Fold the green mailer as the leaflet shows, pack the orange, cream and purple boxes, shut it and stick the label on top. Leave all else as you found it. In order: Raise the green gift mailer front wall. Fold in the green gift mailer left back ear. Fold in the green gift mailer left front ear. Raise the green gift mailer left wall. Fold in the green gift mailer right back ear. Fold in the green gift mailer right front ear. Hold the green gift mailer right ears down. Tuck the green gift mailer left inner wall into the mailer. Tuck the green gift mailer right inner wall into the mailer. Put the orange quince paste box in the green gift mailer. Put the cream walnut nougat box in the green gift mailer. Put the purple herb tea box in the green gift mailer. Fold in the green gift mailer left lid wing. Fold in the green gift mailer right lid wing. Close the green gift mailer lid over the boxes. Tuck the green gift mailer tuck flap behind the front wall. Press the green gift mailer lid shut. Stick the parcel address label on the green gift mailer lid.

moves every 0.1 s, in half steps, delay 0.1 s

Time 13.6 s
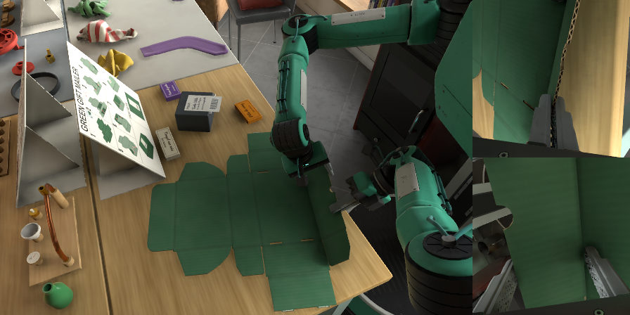C550 R550690393544590506411544489072e543630480 L556687363433574491573567508002e565606291

L486490499506498460500
R510502501 L484490498506496458500
R508490501500500496500 L484492498508496459500e521470470
R502486500499500506500e497486506 L484494498508496459500
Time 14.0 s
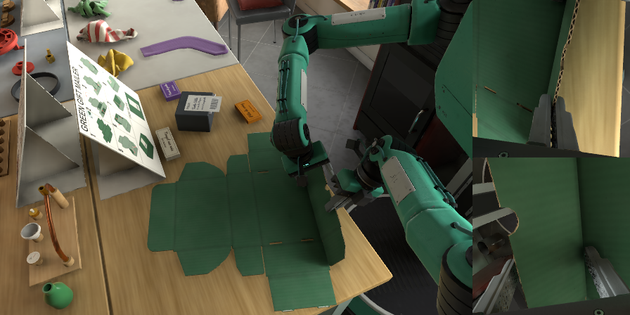C550 R550690393544590506411544489072e544630480 L553685363456590494589544510003e570598284

R492488501498500518500e497478508 L484496498506496458500
R486496499497498530500e497476508 L484498498507498456500
R482506498494498536500 L486498499508500459500
R480508498494500538500 L488500499508500467500
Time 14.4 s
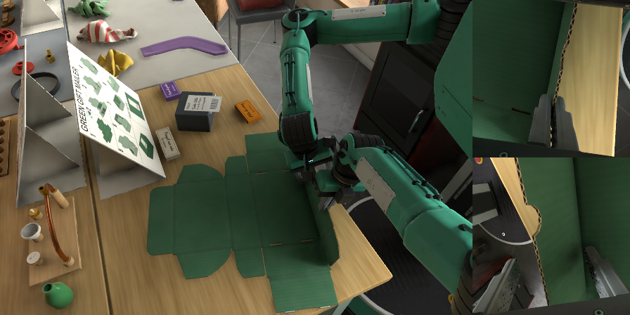C550 R548689393529596504405529488072e543626482 L549684363484599497598516512002e572594281

R480508498496500538500 L492502499507498475500
R484506498496500534500 L498504500504498484500
R488502499497500526500
R494500499499500514500
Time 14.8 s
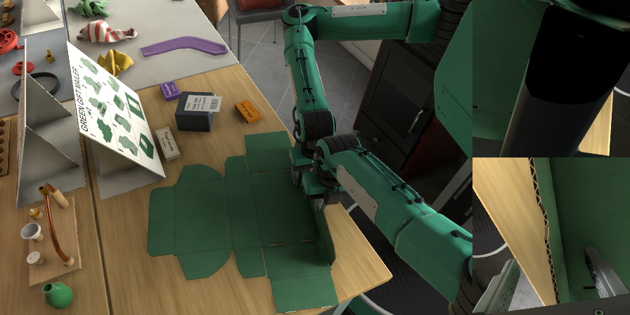C550 R544690392504600501401505487072e543624483 L547683363499600499599501512002e572596280

R498500500499500506500
hold
R502500500
R502498498500500500460
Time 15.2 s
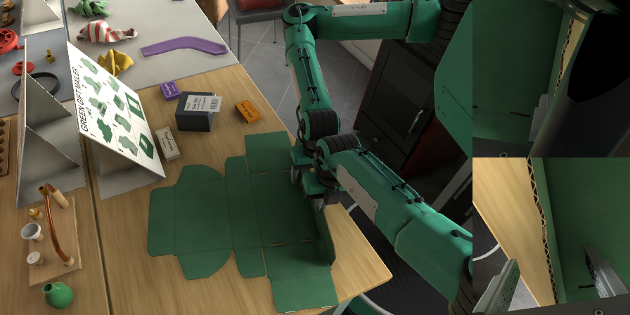C550 R543691392500600501401500487072e543623484 L547683363499600499599501512002e572596280

R502498498500500500460
R502498500500500500460
R502500500500500500474
hold
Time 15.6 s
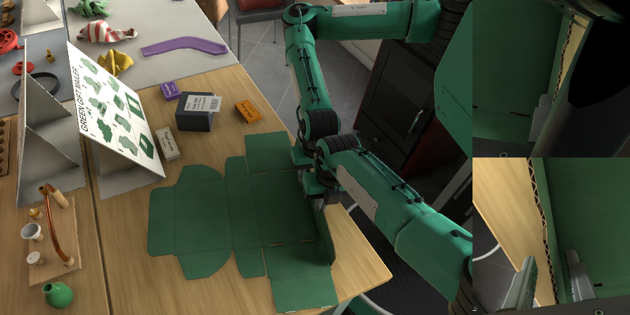C550 R544690392500600501401500487032e543623483 L547683363499600499599501512002e572596280

hold
R502498500
hold
hold
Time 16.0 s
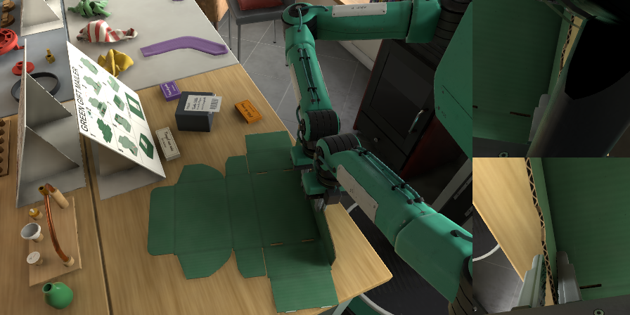C550 R544691392500600501401500487012e543623483 L547683363499600499599501512002e572596280

hold
R502500500
R502508500
R502520500
R504524500
R502522502
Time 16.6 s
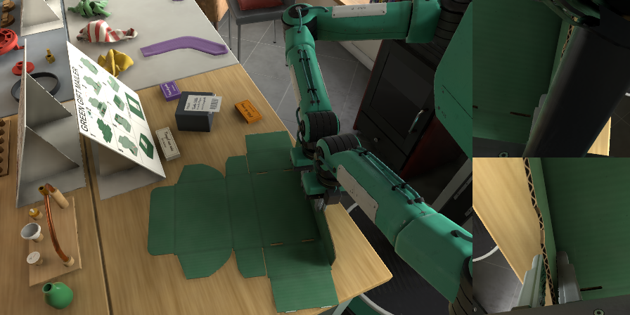C550 R544692392500600501401500487012e543625483 L547683363499600499599501512002e572596280

R502514502
hold
hold
L502498500500500500500
